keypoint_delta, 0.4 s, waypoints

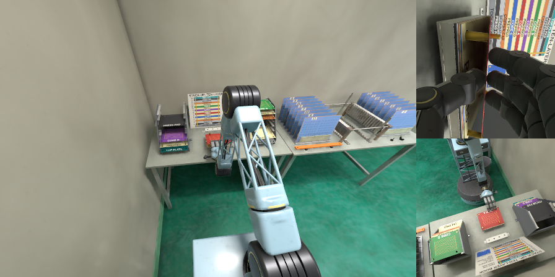R 56 802 794, -11 23 97, -3 -97 22, 0, tips 0 -12 176, 30 12 178, 0 11 178, -30 11 178. Base. Head -6 43. Camera 877, 0 68 73, 100 0 0

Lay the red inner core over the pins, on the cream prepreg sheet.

R504498482500514497500486503t500491499i500506500m500506500r500506500 B500500499 E500500
